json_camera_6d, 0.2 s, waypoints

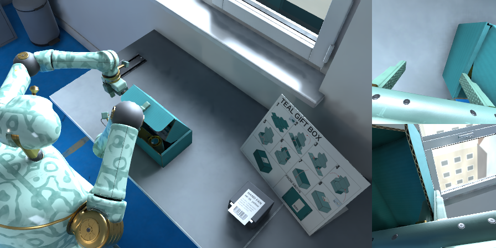R -144 -66 1299, 69 -69 22, -15 -44 -89, 3. L -275 -100 1485, 12 67 73, 70 47 -54, 110. Base. Camera 1261, 0 -57 -82
{"right": {"position": [-0.144, -0.066, 1.299], "rotation": [-0.703, -0.583, 0.408, -0.154, -0.435, -0.887], "gripper": 0.003}, "left": {"position": [-0.275, -0.100, 1.485], "rotation": [0.708, -0.576, 0.408, 0.696, 0.469, -0.544], "gripper": 0.110}, "base": [0.000, 0.000, 0.000]}

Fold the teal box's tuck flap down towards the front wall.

{"right": {"position": [-0.143, -0.066, 1.302], "rotation": [-0.709, -0.571, 0.415, -0.178, -0.424, -0.888], "gripper": 0.043}, "left": {"position": [-0.277, -0.096, 1.490], "rotation": [0.710, -0.572, 0.410, 0.697, 0.492, -0.521], "gripper": 0.110}, "base": [0.000, 0.000, 0.001]}
